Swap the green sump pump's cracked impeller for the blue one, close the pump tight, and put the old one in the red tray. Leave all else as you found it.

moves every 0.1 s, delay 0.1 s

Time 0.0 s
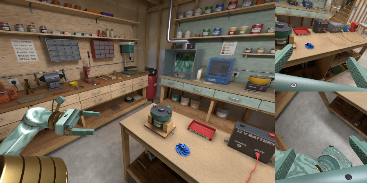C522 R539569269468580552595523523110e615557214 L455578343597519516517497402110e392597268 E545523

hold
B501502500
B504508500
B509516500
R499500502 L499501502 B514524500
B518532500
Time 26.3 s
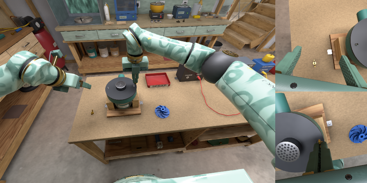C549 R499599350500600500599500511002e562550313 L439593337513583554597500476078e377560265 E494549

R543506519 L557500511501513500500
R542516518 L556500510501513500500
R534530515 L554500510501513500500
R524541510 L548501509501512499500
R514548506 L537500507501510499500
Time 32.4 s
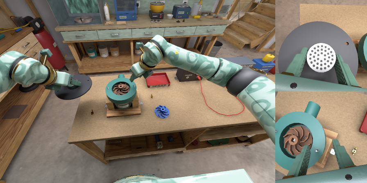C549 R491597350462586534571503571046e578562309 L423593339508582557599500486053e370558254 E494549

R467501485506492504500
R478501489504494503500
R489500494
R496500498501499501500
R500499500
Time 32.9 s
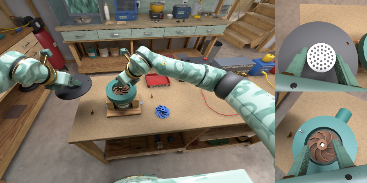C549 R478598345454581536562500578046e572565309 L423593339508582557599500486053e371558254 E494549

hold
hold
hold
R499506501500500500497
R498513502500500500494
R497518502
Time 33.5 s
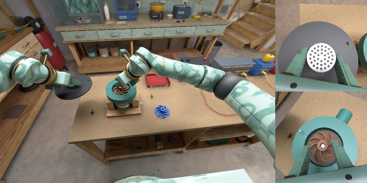C549 R477601345454581536562500578040e572567308 L423593339508582557599500486053e371558254 E494549

R497518503 L500499500
R497516502
R498513502
R499508500
R500502500501500500497
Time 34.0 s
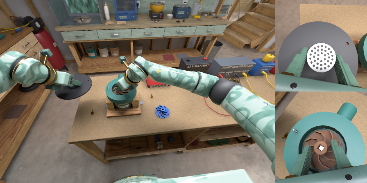C549 R476608347454581536562500578040e571571307 L423593339508582557599500486053e371558254 E494549

hold
hold
R500500500500500500463
hold
hold
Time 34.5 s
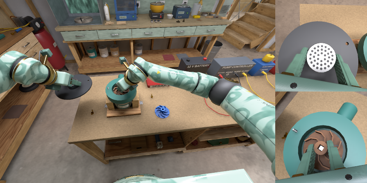C549 R476608347454581537562500578025e571571307 L423593339508582557599500486053e371558254 E494549

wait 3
R501494500
R501487500
R500481500500500500500
R500475500
R500473499
R501473499
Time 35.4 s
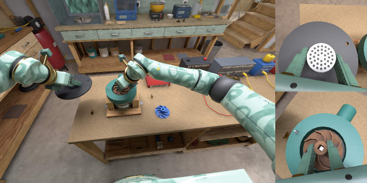C549 R476602346455582536562500578025e570567308 L423593339508582557599500486053e371558254 E494549

R502478500
R505486503
R512490511500502500500
R522493519500505500500
R532496527500507500500
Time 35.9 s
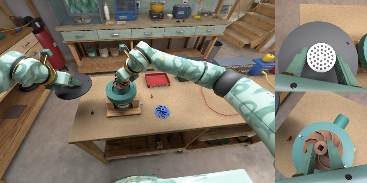C549 R481595351455581538565500576025e574563309 L423593339508582557599500486053e371558254 E494549

R538497534500508500500
R541497537500509500500
R542497537500509500500
R542497536500509500500
R542497536500509500500
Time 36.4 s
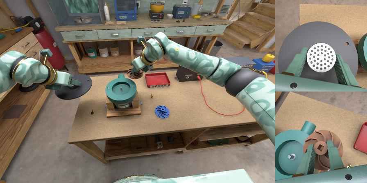C549 R501593370461581544575500566025e583561308 L423593339508582557599500486053e371558254 E494549

R541497536501509500500
R542500537501510499500
R541507536500510499500
R539515534500511500500
R534526529501511500500
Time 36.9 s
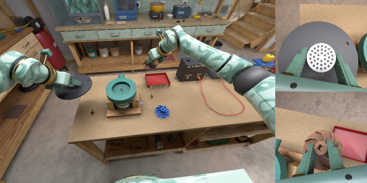C549 R522596389470581550586500552025e585560307 L423593339508582557599500486053e371558254 E494549

R528536524501511500500
R521545518500510500500
R516549512500510500500
R511549509501509499500
R509546507501508499500
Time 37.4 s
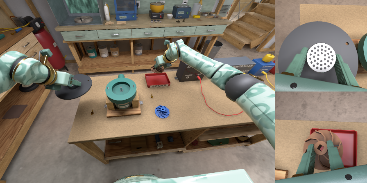C549 R533616398478581554593500537025e580569306 L423593339508582557599500486053e371558254 E494549

R506537505501506500500
R504525502500504500500
R502512500500502500500
R500504499
hold
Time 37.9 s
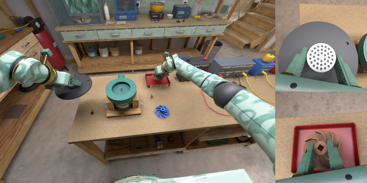C549 R536630400483581556596500530025e575574305 L423593339508582557599500486053e371558254 E494549

hold
R499510500
R499521500
R499526500
R500523501
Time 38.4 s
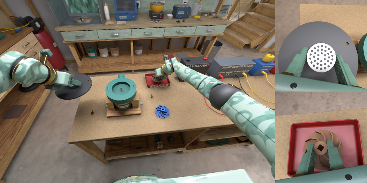C549 R535637401483581556595500530025e571576305 L423593339508582557599500486053e371558254 E494549

R500517500
R500511499
R500505499
hold
hold
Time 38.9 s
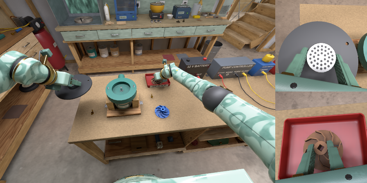C549 R535642401483581556595500530025e568577304 L423593339508582557599500486053e371558254 E494549

R500500500500500500500
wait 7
R500499500500500500519
hold
hold
hold
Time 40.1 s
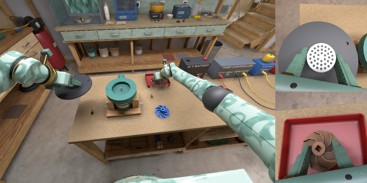C549 R535642401483581556595500530044e568577304 L423593339508582557599500486053e371558254 E494549

hold
R501493498
R501484497
R502474493
R502469487499498500500
R502475473499494500500
R501486458499489500500
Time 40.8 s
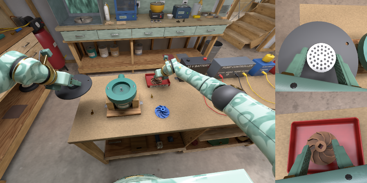C549 R536630395481581556594500533044e582575303 L423593339508582557599500486053e371558254 E494549

R501497445499485500500
R501500440499484500500
R501502440499484500500
R501502440498484500500
R501502440498484499500
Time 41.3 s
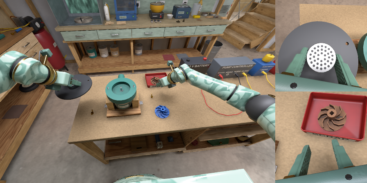C549 R536630369469581549584499554044e605575290 L423593339508582557599500486053e370558254 E494549

R500502439498484499500
R500502440499484500500
R501502441499484500500
R501504450499486500500
R501507464498490500500
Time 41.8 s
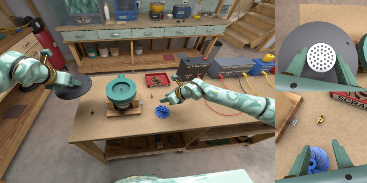C549 R537630339459583538566499575044e619572277 L423593339508582557599500486053e370558254 E494549

R500508480499494500500
hold
hold
hold
R498510501499500500497
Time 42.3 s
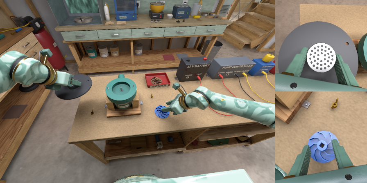C549 R537633332456583534561500579043e620572275 L423593339508582557599500486053e371558254 E494549

R496520502499500500494
R496525502
R496522502
R498513501
hold
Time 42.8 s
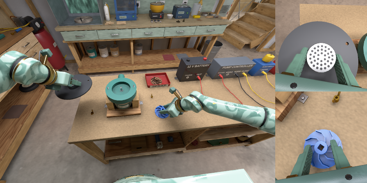C549 R535643333456583533561500580038e617577276 L423593339508582557599500486053e371558254 E494549

hold
R500500500500500500462
hold
hold
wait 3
R500489500
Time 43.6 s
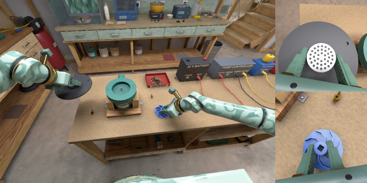C549 R535643333456583533561500580025e617577276 L423593339508582557599500486053e371558254 E494549

R500477500
R498465500
R496459500
R494452502e504480509
R491446502e502478512
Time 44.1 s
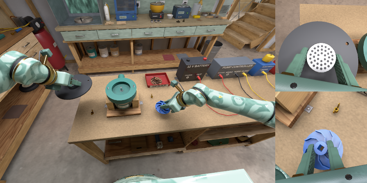C549 R534625334456583533561500579025e619570278 L423593339508582557599500486053e370558254 E494549

R489443502
R487445503
R479448505
R470455506
R459465509
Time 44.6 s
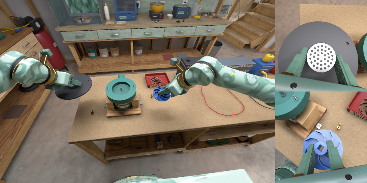C549 R525598336456583533561500579025e614562288 L423593339508582557599500486053e370558254 E494549

R452478511
R447490512
R445498512
R444502512
R445503511
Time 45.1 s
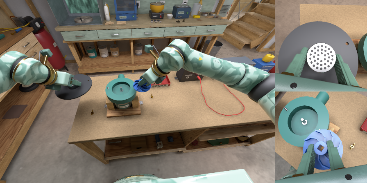C549 R498593342456584533561500579025e590562305 L423593339508582557599500486053e371558254 E494549

R448505511
R452506510
R466509507
R480512504
R492510502
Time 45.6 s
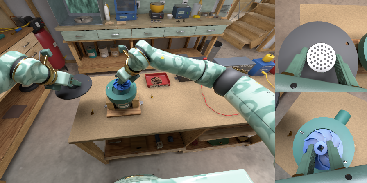C549 R477597346456584533561500579025e570563310 L423593339508582557599500486053e371558254 E494549

hold
hold
hold
R501506500
R501512500
R501512499
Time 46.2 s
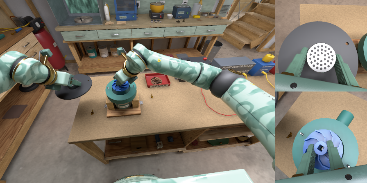C549 R476600347456583533561500579025e569565309 L423593339508582557599500486053e371558254 E494549

R500508499
R500505499
R500505499
hold
R501503500
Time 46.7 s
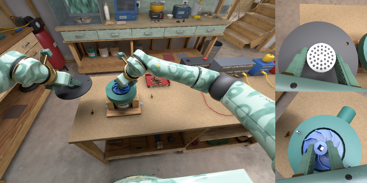C549 R476604347456583534561500579025e569567309 L423593339508582557599500486053e371558254 E494549

hold
hold
hold
R501504500
R501506500
R501507500
